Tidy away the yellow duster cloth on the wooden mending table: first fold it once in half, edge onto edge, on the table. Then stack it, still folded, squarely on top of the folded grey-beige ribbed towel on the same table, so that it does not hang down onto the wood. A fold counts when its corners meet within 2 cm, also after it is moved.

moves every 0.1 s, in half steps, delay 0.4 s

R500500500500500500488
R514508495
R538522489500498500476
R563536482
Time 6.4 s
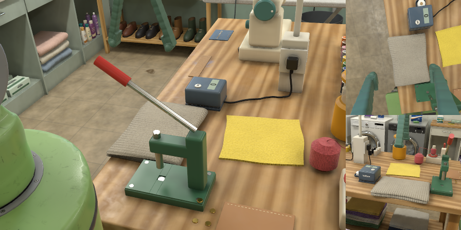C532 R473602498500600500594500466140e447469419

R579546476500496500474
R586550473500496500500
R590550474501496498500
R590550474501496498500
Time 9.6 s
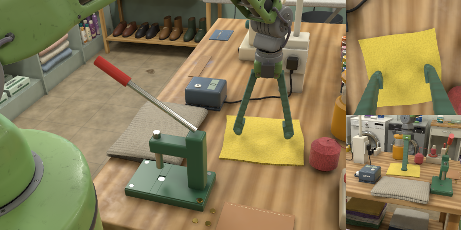C532 R553665478499600500597501477113e498523425

R500508500499500502490
R500506500500500500490
R499506498500500500490
R497508497500500500490
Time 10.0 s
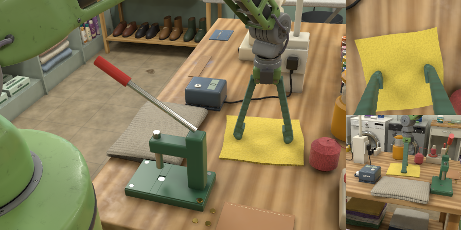C532 R554668478500600500597500477113e499526425

R499508498500500500490
R499508498499500502490
R499510498499500502490
R498510499500500500490
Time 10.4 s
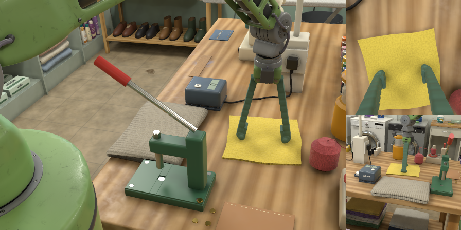C532 R554668478500600500597500477097e499526425

R496510499498500499490
R496510499498500501490
hold
R499512498500500500497
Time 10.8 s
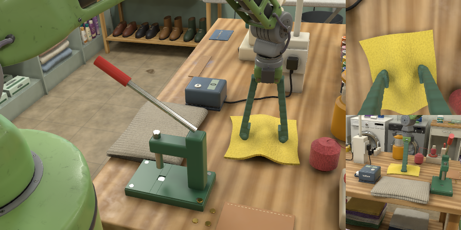C532 R554668478500600501597500477076e499525425

hold
hold
R499512498499500502490
R499512498499500502490
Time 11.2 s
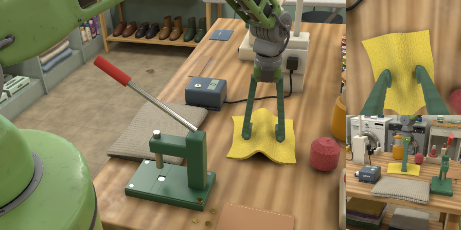C532 R554667478500600500597500477066e499526425

R497512497500502500490
hold
R497512497
R497512497499500502494
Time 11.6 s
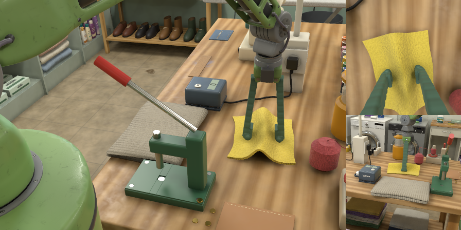C532 R554667478500600500597500477058e499526425

hold
hold
R499512498498500501490
R499510498498500501490
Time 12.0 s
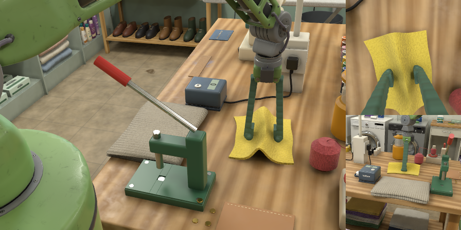C532 R554667478501600501597500476052e499525425

R496510499500500500490
R496508499500500500490
R497508497499500502490
R499506498499500502490
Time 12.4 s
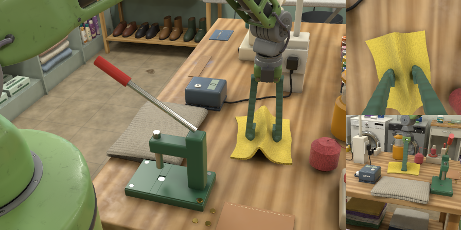C532 R554667478500600500597500476041e499526425

R499506498500500500490
R498504499500500500490
R498502499499500502491
R498502499499500502493
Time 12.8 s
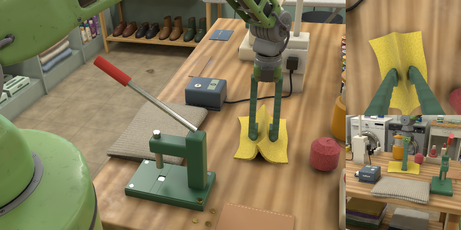C532 R554667478500600500597500476026e499525425

R499500498500500500495
hold
R500492500
R507470498
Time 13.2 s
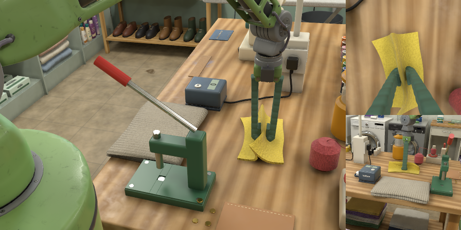C532 R554667478500600500597500477009e499525425

R512446495
R519434493500502500500
R525438492500506500500
R534452490498510499500
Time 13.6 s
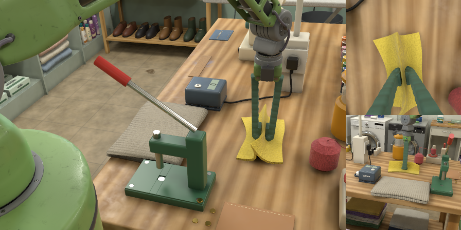C532 R554664477500600500597500477006e499523424

R532472490498512501500
R509508496499508502500
R486538505
R468544512
